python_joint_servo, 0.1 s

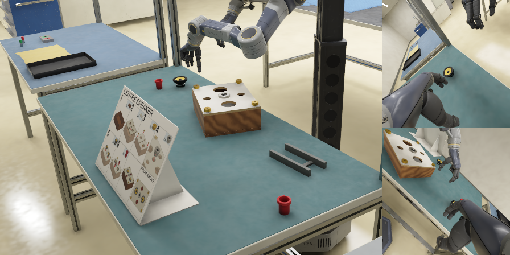R joints 85 59 -105 134 51 -65 10, 339 -152 1002, 0 0 -100, 76 64 0, 50, tips 14 14 124, 23 79 125, 6 80 125, -10 40 66, -22 39 59. L joints 46 64 -88 92 77 -58 -21, 493 89 972, 0 0 -100, -46 89 0, 82, tips 15 2 124, 24 -96 125, 6 -95 126, -10 -40 66, -21 -39 60. Torso joints 671. Base. Camera 356 2092 1630, 8 -90 -43, -100 -5 -8
right.servo_j([1.485, 1.026, -1.834, 2.333, 0.895, -1.133, 0.177])
right.gripper.move(0.050)
right.move_thumb(0.014, 0.014, 0.124)
right.move_index(0.023, 0.079, 0.125)
right.move_middle(0.006, 0.080, 0.125)
right.move_ring(-0.010, 0.040, 0.066)
right.move_little(-0.022, 0.039, 0.059)
left.servo_j([0.811, 1.114, -1.537, 1.605, 1.336, -1.009, -0.373])
left.gripper.move(0.082)
left.move_thumb(0.015, 0.002, 0.124)
left.move_index(0.024, -0.096, 0.125)
left.move_middle(0.006, -0.095, 0.126)
left.move_ring(-0.010, -0.040, 0.066)
left.move_little(-0.021, -0.039, 0.060)
torso.move(0.671)
base.move(0.000, 0.000, 0.000)

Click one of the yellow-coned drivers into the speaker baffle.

right.servo_j([1.483, 1.026, -1.833, 2.334, 0.895, -1.134, 0.178])
left.servo_j([0.637, 1.122, -1.513, 1.493, 1.285, -0.960, -0.287])
left.move_thumb(0.015, 0.002, 0.125)
left.move_index(0.024, -0.095, 0.126)
left.move_middle(0.006, -0.095, 0.125)
left.move_little(-0.021, -0.039, 0.059)
